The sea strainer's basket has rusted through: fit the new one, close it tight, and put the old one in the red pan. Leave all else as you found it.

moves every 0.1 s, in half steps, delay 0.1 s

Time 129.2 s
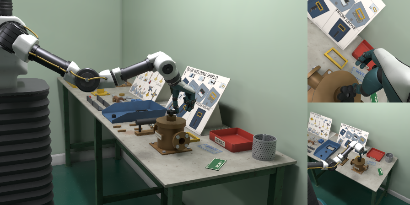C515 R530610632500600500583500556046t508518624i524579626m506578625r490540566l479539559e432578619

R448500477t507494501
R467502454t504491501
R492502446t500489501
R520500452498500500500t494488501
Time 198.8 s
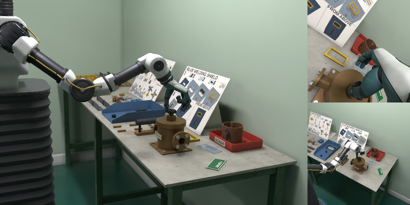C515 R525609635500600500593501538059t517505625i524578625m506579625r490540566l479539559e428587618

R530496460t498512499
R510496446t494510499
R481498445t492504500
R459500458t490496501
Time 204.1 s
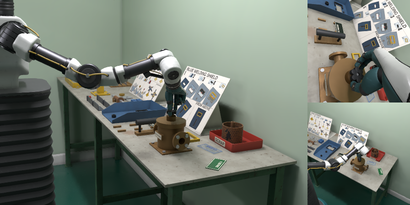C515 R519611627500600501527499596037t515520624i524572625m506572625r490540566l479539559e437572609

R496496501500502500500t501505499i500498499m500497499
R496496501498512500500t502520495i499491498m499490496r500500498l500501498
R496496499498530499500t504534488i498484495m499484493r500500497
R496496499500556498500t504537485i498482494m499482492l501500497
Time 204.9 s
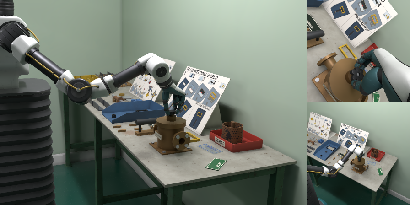C515 R518611626500600500575500566030t513524624i523569625m505569625r490540561l479540555e427586605

R496496501500602500500
R496496501500602500500r500501497l500501498
R496496501498598500500
R497494503498586500500
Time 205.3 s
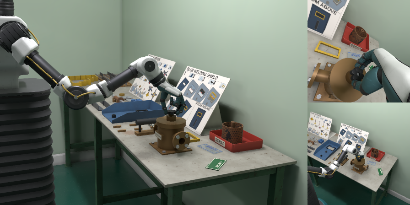C515 R519611626500600501599500512030t513525624i523569625m505570625r490540559l479540554e422594614

R495494503498572500500i498480494r500501498l500501498
R494494501498546500500
hold
Rm500479491r499501499
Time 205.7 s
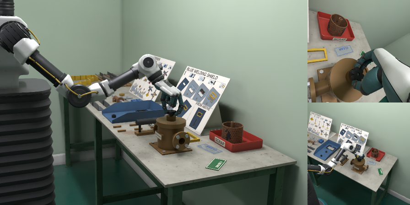C515 R519611626501600500593499464030t513525624i524569625m505570625r490542556l478541551e422594624

hold
hold
hold
hold
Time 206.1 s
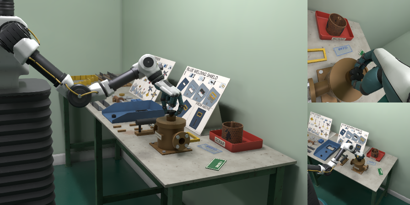C515 R519611626501600500593499463030t513525624i524569625m506570625r490542556l478541551e422594625

hold
hold
Rt506529490i498484495m499483493r500501500
R495494503500502502500t502512498i499494499m500493498
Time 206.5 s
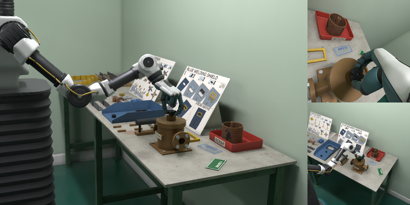C515 R519611626501600500593499463030t513525624i524569625m506570625r490542556l478541551e422594625

Rt500499500i500501500m500501500r500499500
R495496503500500502500t500497500i500503500m500503500r500499500
R497496503t500495500i500504500m500504500
R497492503t501485500i500513500m500512499r500498502l501498502
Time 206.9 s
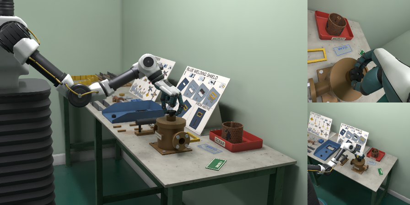C515 R518610626501600500593499462034t513523624i524572625m507573626r490542556l478541551e422594625

R499474502t502488500i499513500m500513499r500499506l500498505
R499450502500498500500t502492500i500507500m500507500r500499505l500499504
R495426505507498496500t501499500m499500500l500500503
R492416508519500491500m500497500r500500502l500501503
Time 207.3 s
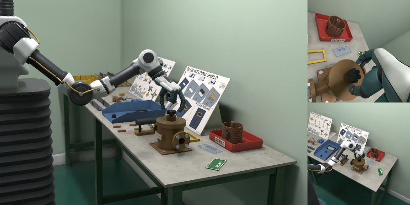C515 R518604627500600500593500463059t515511624i524584626m507585625r490540561l478539555e424592626

R490422511528500489500r500500502
R488434511534500486500r500500502l501500502
R487448513538500485500r500500502l501500501
R487456513539500484500r500500502l500500501
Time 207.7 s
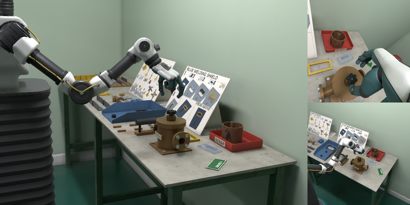C515 R517591629508598519593499463057t515511624i524583626m507582625r490540563l478540558e425590621

R487458515539500484500r500500502l500500501
R487458515538500485500r500500502
R487458515538500485500
R487460515538500485500l501499501
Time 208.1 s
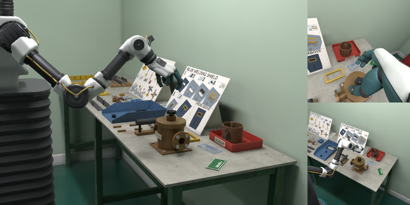C515 R516584632517590541593499463057t515511624i524583626m507582625r490540565l478540559e423592611

R487460515538498485500
R487464515536498485500
R491468513530500489500
R492478510521500493500
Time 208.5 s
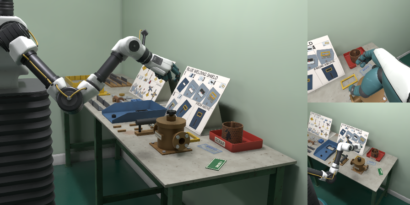C515 R514575636526573564593499463057t515511624i524583626m507582625r490540566l479539560e419594600

R496484507511500495500
hold
hold
hold
R498504499494500501500t500503500i500499500m500499500
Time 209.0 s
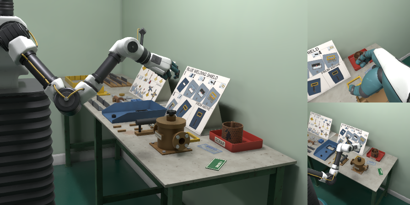C515 R514573638527567569593500463057t515511624i524583626m507582625r490540566l479539560e417594596

R501512496487498505500t501511500i499495500m500495500r500500498l500500498
R504522491475498508500t501504500i500498500m500498500r500500499l500500499
R506528490468496512500t501511499i499494499m500494499r500500498l500500498
R507534488464496513500t500495500i500501500m500501500r500500501l500500501
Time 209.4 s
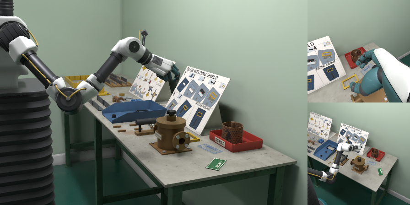C515 R514576636525573563593500464047t515518624i523580626m507579625r490540565l479539559e419594599

R507536488462496513500
R507538486460498514500
R507536486460498514500
R507536488462496513500
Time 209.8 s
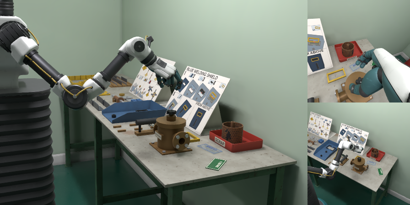C515 R516586632515590540594499466052t515514624i523580626m507580625r490540566l479539559e422593609

R507538488462496513500
R507540488462496513500
R505546488462496513500
R506554490465496510500
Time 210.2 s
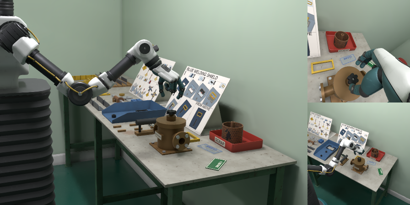C515 R518594628505599516595500469052t515513624i523580626m507580625r490540566l479539559e425591618

R504564491471498509500
R501558496482500504500
R498544499492500502500
R496530501
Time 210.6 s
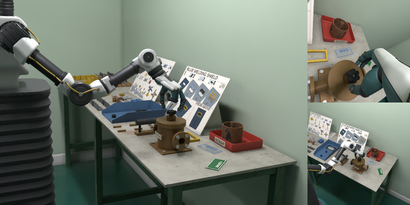C515 R519606626500600500596500471052t515513624i523580626m507580625r490540566l479539559e424592624

R498520500
R498510500
R498502500
hold
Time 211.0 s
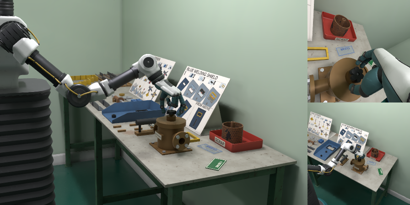C515 R519610626500600499596500471052t515513624i523580626m507580625r490540566l479539559e422594624

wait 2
Rt500506500i500495500m500495500
hold
R496494501500496500500i500495500m500495500
R496492501500492500500t500504500i500495500m500495500
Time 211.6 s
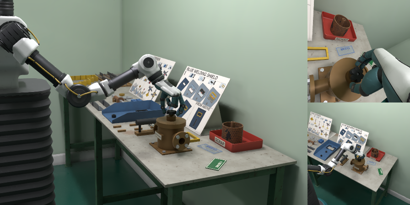C515 R519611626500600500596500471043t515518624i523576626m507576625r490540566l479539559e422594623

Rt500504500i500494500m500495500
Ri500494500m500495500
Rt500504500i500497500m499500500
Rt500504500i500500499m500501500
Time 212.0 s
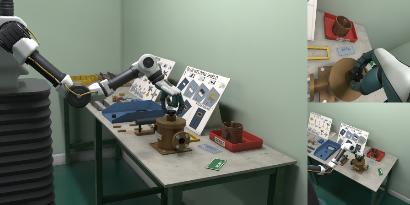C515 R519610626500600500597500474035t515522624i524572626m507572625r490540566l479539559e422594623

Rt499500500i500498500m500499500
Rt501513497i499490498m500492498r500500499l500500499
R496496501500512500500t502527491i498482496m499484495r500500497l501500497
R496496501500528500500t504537485i498477493m499480492
R496496501500556500500r500500497
R496496501500578500500t506536485i497478493m499480492r500500497l501500498
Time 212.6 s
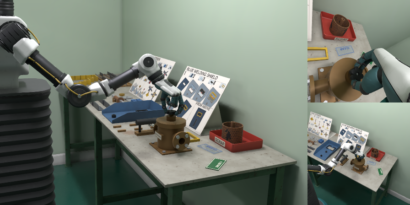C515 R519610626500600500594500466030t514525624i524570626m506571625r490540564l479539557e422594624

R496496501500592500500t509536485m499479492l500500498
R496494501500594500500t513536485r500500497l500500498
R499494502498584499500t516537485i496478493m500483494r500500497l500500498
R496494501498568500500t521537485i495478493m500481493l500501498
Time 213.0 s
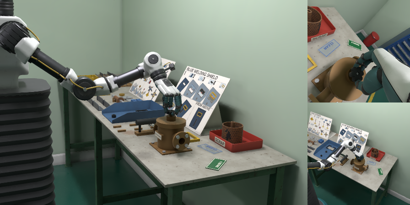C515 R518610626500600501562500422022t503529622i526565625m506567624r490540561l479539555e427587634

R494492499498542500500t518536486i495481493m499480492r500501497l500501498
Ri494481493m499478492l500501498
R494494499500508502500t519533486i493480492m498477491
hold
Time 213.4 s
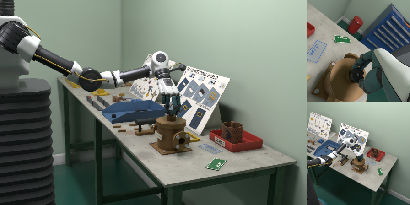C515 R519610626501600499537499407016t498534620i527562625m507567625r490540557l479540552e431579638

Rt521534486i493480492m498476490r499501499l500501499
hold
Rt512518496i496489497m498488496r500501500
Rt500501500i500499500m499500500r501499501l500499501
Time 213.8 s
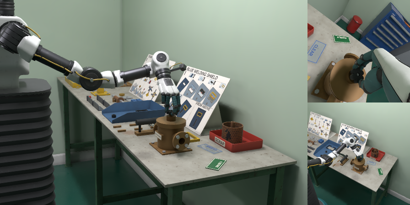C515 R519610626501600499535499406016t497533620i527562626m509567626r490541556l478541551e431579639

Rt500498500i500502500m499502500
Rt501497499i500504499m500504499
Rt506489501i500511499m499509499r500500502l500500502
Rt513477503i498520499m499519499r499500504
